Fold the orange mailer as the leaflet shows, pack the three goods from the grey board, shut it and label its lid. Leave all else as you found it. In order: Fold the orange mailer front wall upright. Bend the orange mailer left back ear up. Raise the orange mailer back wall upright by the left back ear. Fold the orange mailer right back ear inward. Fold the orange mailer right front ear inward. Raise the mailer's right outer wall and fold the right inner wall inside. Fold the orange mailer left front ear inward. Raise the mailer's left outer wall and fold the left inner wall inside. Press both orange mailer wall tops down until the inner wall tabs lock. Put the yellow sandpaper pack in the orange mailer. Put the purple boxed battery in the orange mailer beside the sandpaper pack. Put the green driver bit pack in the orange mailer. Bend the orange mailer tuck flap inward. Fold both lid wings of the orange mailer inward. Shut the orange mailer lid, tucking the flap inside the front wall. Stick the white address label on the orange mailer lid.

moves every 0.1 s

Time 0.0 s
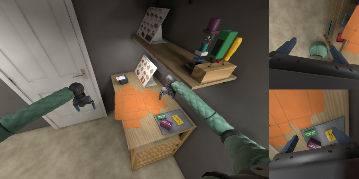C542 R573666408500600500599500516110e638641304 L405661375500600500599500516110e328607274

R500498499 L500499499
R492501501501505499500e495498509
R481506503503512498500e495493516
R474509505503516498500e493491520
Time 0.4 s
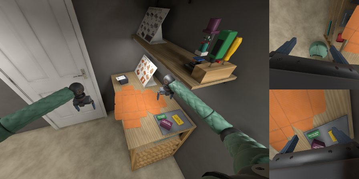C542 R569668410502600502600498507110e638640306 L405661375500600500599500516110e328607274

R471509505503517498500e483500518
R470509505504517498500
R471510505504517498500
R472510505504517497500
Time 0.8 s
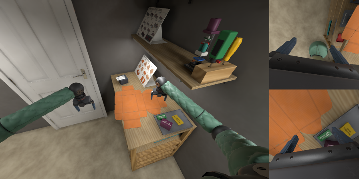C542 R555674413507600506597495478110e630643311 L405661375500600500599500516110e328607274

R472509505504517497500
R471510505504517498500
R472510505503517498500
R472510505503517498500
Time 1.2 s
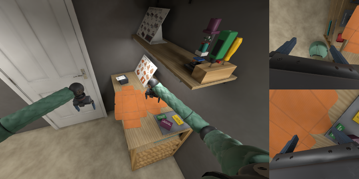C542 R543678415513599508588493453110e617650314 L405661375500600500599500516110e328607274

R471509505504517497500
R473509505504517497500
R472509505504517498500
R472510506504517498500
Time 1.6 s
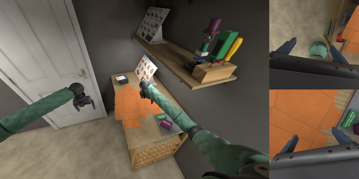C542 R530683418519598510572493431110e602655317 L406661374500600500599500516110e328607274

R473510505504517497500e462505511
R473510505504517497500e462504511
R473510505504517498500e460503510 L502498499
R473510505504517498500e459502510
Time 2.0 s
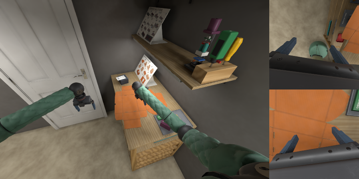C542 R520688420525596509554494416110e587658320 L406661374500600500599500516110e329607274

R472509506504517498500
R472509505503517498500
R472509505503517497500
R473510505504517497500
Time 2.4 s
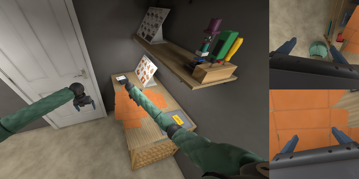C542 R506693424532595506527497404110e570659322 L406661374500600500599500516110e329607274

R473510505504517498500
R480506503503512499500
R491502501502505499500
hold
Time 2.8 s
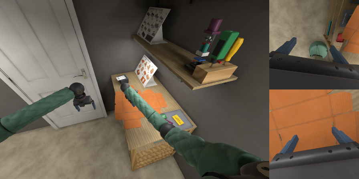C542 R499696425534594505513500401110e559658323 L407661374500600500599500516110e330607274

hold
hold
hold
R501498499
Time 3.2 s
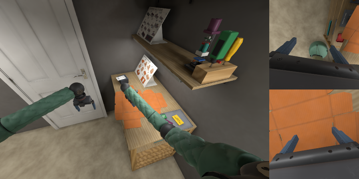C542 R499696425534594505513500401110e559658323 L406661374500600500599500516110e329607274

R501497499
hold
hold
hold
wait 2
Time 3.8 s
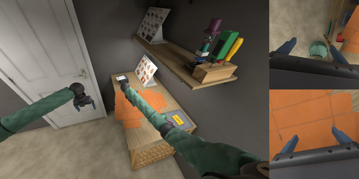C542 R499695425534594505513500401110e559658323 L406661374500600500599500516110e329607274

R500498498 B500501499
B500502498
R499499499500499500500 B501503497
R499499499 B501504496
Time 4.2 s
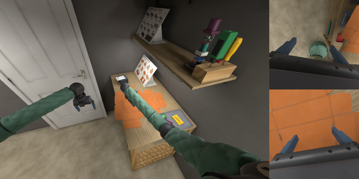C542 R498695425534594505514500401110e558658323 L406661374500600500599500516110e329607274

R499499499 B501504496
R499498499500499500500 B501504495
R498498499 B501505495
R498498499500499501500 B501506494
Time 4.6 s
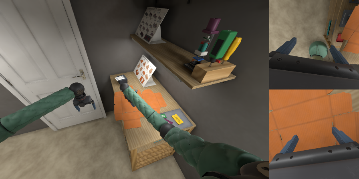C542 R497695425534594505515500401110e558658323 L406661374500600500599500516110e329607273

R498498498500498501500 B501506493
R498499498500498500500 B501507493
R497499499 B501508492
R496498499500499500500 B501508491
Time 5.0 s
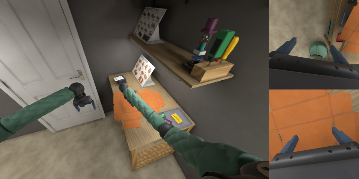C542 R495695425534594506517500402110e557658324 L406661374500600500599500516110e329607273

R496498499500498500500 B501509491
R497499499500498500500e496495507 B502510491
R496499498500498500500e495495507 B502510490
R496499499500498500500 B502510489
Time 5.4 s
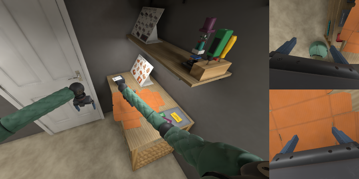C542 R493695424534594507520500402110e558657325 L406661374500600500599500516110e330607273

R495498498500497501500 B502510489
R495498498 B502511488
R495498498501498500500 B502512488
R494498498501497500500 B502513487
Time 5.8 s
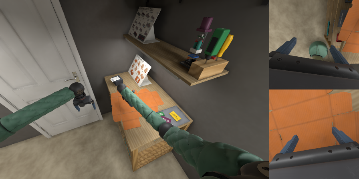C542 R490695424533594509524500403110e556657325 L406661374500600500599500516110e329607273

R494498498500497500500 B502513487
R494498498500497500500 B502513486
R494499497500497500500 B503513485
R494499497500497500500 B503514485
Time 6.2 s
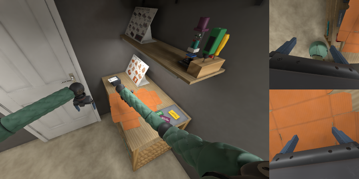C542 R488695423533594510529500404110e556657325 L407661374500600500599500516110e330607273

R493499497500497500500 B502515485
R492498497500497500500 B502515485
R492498496500497500500 B503514485
R493498497500497500500 B503515484
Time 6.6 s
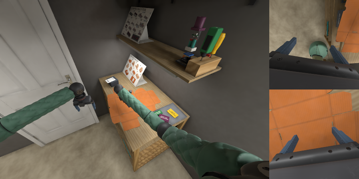C542 R484695422533594512533500406110e554657325 L406661374500600500599500516110e330607273

R494499497500497501500 B503516484
R493499497500497501500 B503516483
R493499496500496500500 B503516483
R493498496500496500500 B503517483
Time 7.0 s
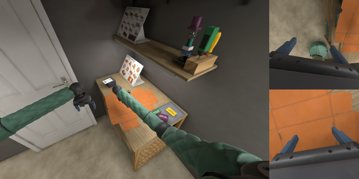C542 R481695421532594513537500407110e552657324 L406661374500600500599500516110e329607274

R493498496500497500500 B503517483
R492498496500497500500 B503517482
R492498496500496500500e493494506 B503517482
R493499496500496500500 B503517482
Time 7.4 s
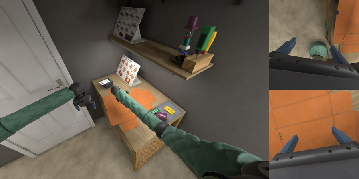C542 R477695420531594515543500410110e552657325 L407661374500600500599500516110e330607273

R493499495500496500500 B503517482
R492499495500497501500 B503517482
R492498495500497501500 B503517482
R492498495500496500500 B503518482
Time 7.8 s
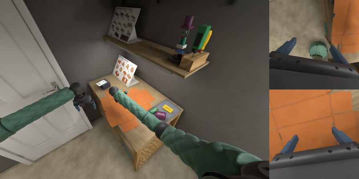C542 R473695418530594516548500412110e551657325 L407661374500600500599500516110e330607273

R492498494500496500500 B503518482
R492498495500496500500 B503517482
R493499495500497500500 B503517482
R494499495500497500500 B504517482
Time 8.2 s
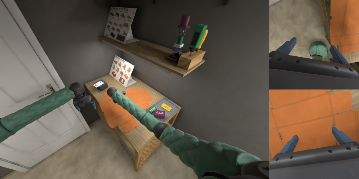C542 R469695416529594518552500415110e549657324 L407661374500600500599500516110e330607273

R493499494500496500500 B504517482
R493499495500496500500 B503517483
R493498494500497500500 B503517482
R493498494500497501500 B503517482
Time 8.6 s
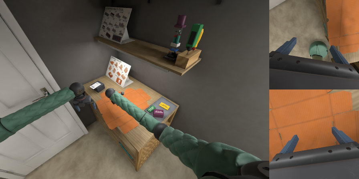C542 R465695414529594519557500418110e548657324 L407661374500600500599500516110e330607273

R493498494500496501500 B503516483
R494499494500496500500 B503517483
R494498495500497500500 B503516483
R494498495500497500500e494495505 B503516483
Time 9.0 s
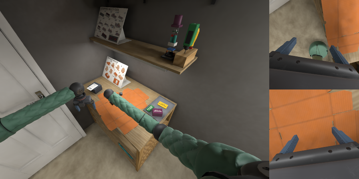C542 R463695413527594521561500421110e547658323 L407661374500600500599500516110e330607274

R495498494500497500500 B503515484
R495498494501497500500 B502515485
R495499494500497500500 B502515484
R495499494500497500500 B503515484
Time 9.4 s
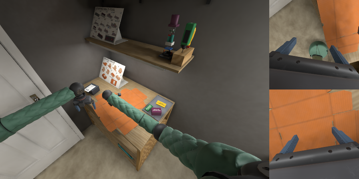C542 R459695410526594522565500424110e547658323 L407661374500600500599500516110e330607273

R495498494500497500500 B503515485
R495499495500497500500 B502514486
R495499495500497500500 B502513486
R496498494500497501500 B503513486
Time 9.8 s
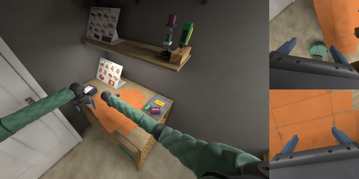C542 R457695408526594523568500427110e547658322 L407661374500600500599500516110e330607274

R496498494500497501500 B503513487
R496498495500498500500 B502512488
R496498495500498500500 B502512488
R496498495500498500500 B502511488
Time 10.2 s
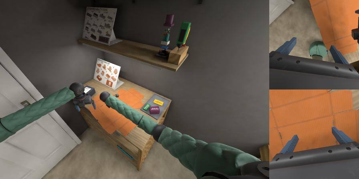C542 R455695406524594524571500429110e546658322 L407661374500600500599500516110e330607274

R496498495500497500500 B502511488
R497498496 B502510489
R498499496500498500500 B501510490
R498499495500498500500 B501509490
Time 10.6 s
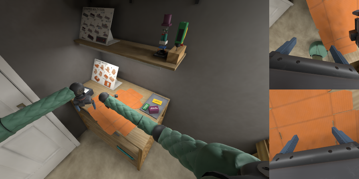C542 R453695404524594525573500432110e546659322 L407661374500600500599500516110e330607274

R497498495500498500500 B502508491
R498498496 B502508492
R498499497500499500500 B501508492
R498499497501498500500 B501507493
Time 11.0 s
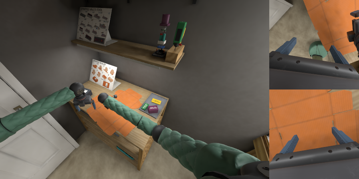C542 R451695403523594525575500434110e545659321 L407661374500600500599500516110e330607274

R498498496 B501506494
R499498496500499501500 B501506494
R500498497 B501505494
R500498498500499500500 B501504495
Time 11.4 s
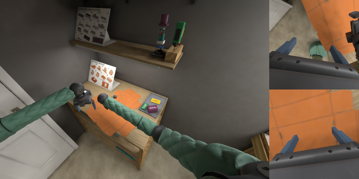C542 R451695402522594526576500435110e546659321 L407661375500600500599500516110e330607274

R500499498 B500504496
R500499498500499500500 B500504497
R500498497 B501503497
hold
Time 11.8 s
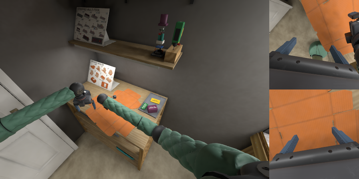C542 R450695402522594526577500436110e545659321 L407661375500600500599500516110e330607274

B500501499
R501499499
hold
hold
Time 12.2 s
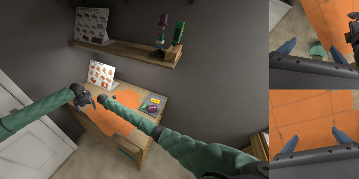C542 R450695402522594526577500436110e545659320 L407661374500600500599500516110e330607274

R501499499499500501500 L501499499500501500460
R503505500495500504500 L499501500500508500460
R506512500492500507500 L497504500500515500460
R506522500491500508500 L496505500500518500460
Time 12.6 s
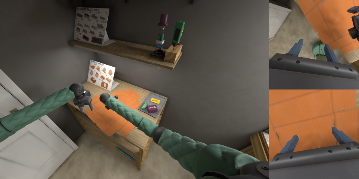C542 R451699402515597518577500436110e546660319 L406663375500600500600500501059e330606274

R504527500493500506500 L496505501500519500460
R503521499496500503500 L496505501500519500460
R502512499 L495505500501518500471
R501507499 L495504500501518500500
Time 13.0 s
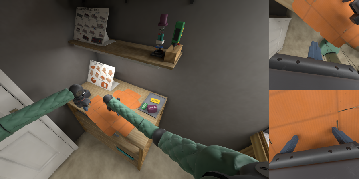C542 R452708402511599513577500436110e545662316 L403666375500600500597500476000e328605273

R501506499 L495504500500519501500
R501506499 L496504501500519501500
R502508499 L496505501500519500500
R502509499 L496506501500519500500
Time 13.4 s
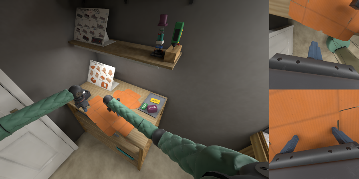C542 R451709403511598513577500436110e545662317 L400669377500600500584500446000e328604274

L495506501500518500500
L495506502500518500500
L495506501500519500500e500496504
L496505501500519500500
